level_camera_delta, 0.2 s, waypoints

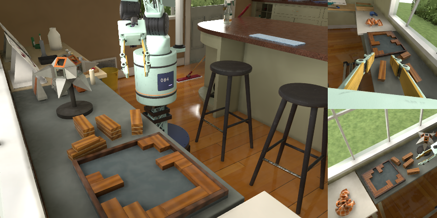R -118 342 1063, 13 60 -79, -99 0 -16, 64. Base. Camera 581, -1 44 90, 100 2 0

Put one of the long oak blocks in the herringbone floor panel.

R500518500500500500500 B500500500
